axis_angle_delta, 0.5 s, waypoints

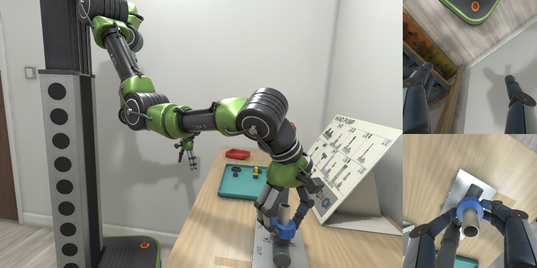R 528 -633 840, -2 -1 -100, -98 -21 2, 38, tips 0 -29 144, 12 27 146, -12 26 146. L 379 251 688, 0 0 -100, -50 87 0, 126, tips 0 75 145, 12 -74 147, -12 -74 147. Camera 306 -1046 1103, 12 98 -18, 99 -11 3

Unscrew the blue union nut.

right position: 0.0 0.0 0.2; rotation: 0.01 -0.01 1.00 71.9; gripper: 2.4; thumb: 0.0 1.7 -0.5; index: 0.0 -1.3 -0.3; middle: 0.0 -1.3 -0.3
left position: 0.0 0.0 0.0
